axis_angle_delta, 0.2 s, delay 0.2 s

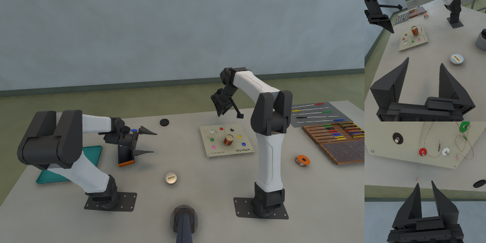R 495 -192 93, 19 22 -96, -58 81 7, 30. L 265 146 129, 6 -94 -33, -90 9 -42, 75. Camera -81 3 645, 68 3 -73, 4 -100 0

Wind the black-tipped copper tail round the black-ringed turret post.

right position: -4.6 0.7 -0.5; rotation: 0.13 0.21 0.97 15.9
left position: 0.0 0.0 0.0
